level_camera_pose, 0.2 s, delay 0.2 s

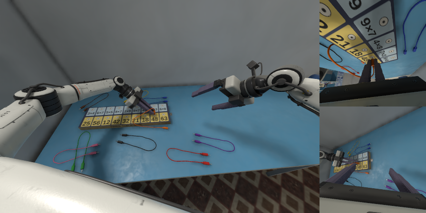R 216 362 359, -45 78 44, 83 55 -11, 128. L -49 525 429, 69 71 -17, 23 0 97, 12. Base. Head 14 48. Camera 590, 0 74 67, 100 0 0
R554591340455578544583555489128 L488631357569571483523500597012 B500500500 E500500

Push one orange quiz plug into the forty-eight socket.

L487635357567572482524502597000
